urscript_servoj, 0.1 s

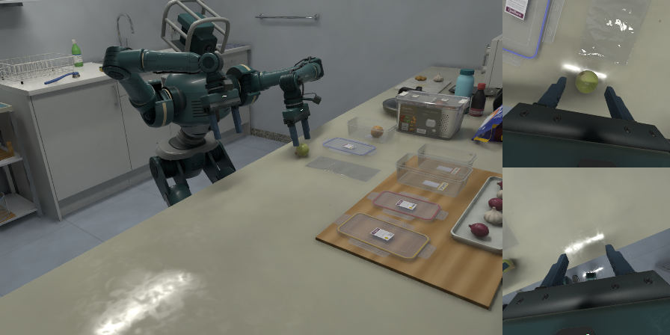R joints 141 34 -127 90 -62 75 41, 525 -203 174, 30 1 -95, 3 -100 0, 70. L joints 107 33 -96 98 91 -89 -99, 502 131 61, 23 7 -97, 28 -96 0, 72. Torso joints 248. Base. Camera 1479 -855 569, -72 56 -41, 62 78 -4
servoj([2.4569, 0.6017, -2.2186, 1.5766, -1.0809, 1.3025, 0.7177]) # right
rq_move(93) # right
servoj([1.8730, 0.5727, -1.6797, 1.7143, 1.5936, -1.5526, -1.7301]) # left
rq_move(87) # left
set_torso([0.248])
set_base([0.000, 0.000, 0.0000])

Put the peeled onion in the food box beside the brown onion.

servoj([1.8270, 0.5746, -1.6990, 1.7103, 1.5480, -1.5137, -1.7310]) # left
set_base([0.000, 0.000, 0.0001])
